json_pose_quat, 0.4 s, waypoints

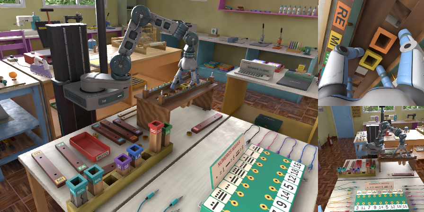R 448 371 199, 0 0 -100, 97 -25 0, 53, tips 0 -37 157, 98 0 156, 0 35 158, -99 0 156. Base. Camera 1121 -672 642, -58 69 -44, 75 66 5
{"arm": {"position": [0.448, 0.371, 0.199], "rotation": [0.000, 0.791, 0.611, -0.002], "gripper": 0.053, "thumb": [0.000, -0.037, 0.157], "index": [0.098, 0.000, 0.156], "middle": [0.000, 0.035, 0.158], "ring": [-0.099, 0.000, 0.156]}, "base": [0.000, 0.000, 0.000]}

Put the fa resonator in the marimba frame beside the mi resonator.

{"arm": {"position": [0.454, 0.359, 0.236], "rotation": [0.000, 0.794, 0.608, -0.002], "gripper": 0.060, "thumb": [0.000, -0.039, 0.157], "index": [0.116, 0.000, 0.146], "middle": [0.000, 0.040, 0.158], "ring": [-0.116, 0.000, 0.145]}}
